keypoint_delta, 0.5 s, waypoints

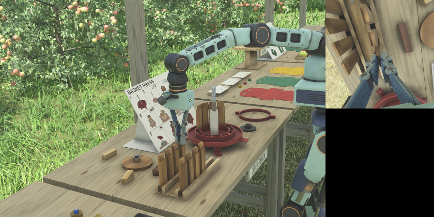R 30 565 1372, 0 100 0, -86 0 51, 7. Base. Camera 1509, -2 31 95, 100 6 0

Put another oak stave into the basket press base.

R500482501493500504505500497 B500500500
